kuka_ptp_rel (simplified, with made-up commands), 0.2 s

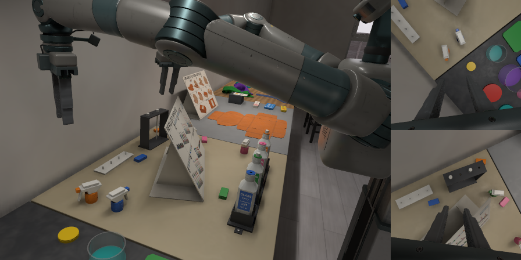R joints 115 16 -113 75 -78 82 -90, 743 -114 306, 21 -15 -97, -57 -82 1, 34. L joints 112 25 -123 39 -60 91 68, 791 380 319, 0 0 -100, -87 50 0, 49. Torso joints 748. Base. Camera 252 879 563, 31 -88 -36, -93 -36 9

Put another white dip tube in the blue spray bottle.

R: PTP_REL {A1 -3.83, A2 -3.02, A3 -0.99, A4 -11.26, A5 -1.75, A6 -1.60, A7 -6.60}
